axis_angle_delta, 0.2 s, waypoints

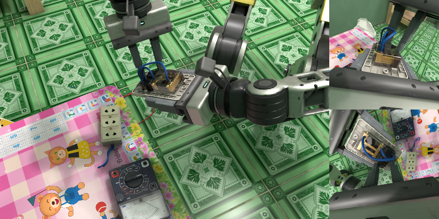R 414 -241 536, 19 29 -94, 62 -77 -12, 27. L 440 -207 520, -16 -89 -42, -98 18 -1, 70. Camera 802 -75 1022, -52 -18 -83, -34 94 0

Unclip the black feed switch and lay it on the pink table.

right position: -0.1 -0.6 1.2; rotation: 0.71 -0.51 0.48 0.3; gripper: 0.0
left position: 0.2 0.3 -0.5; rotation: 0.85 -0.47 0.23 0.8; gripper: 5.9
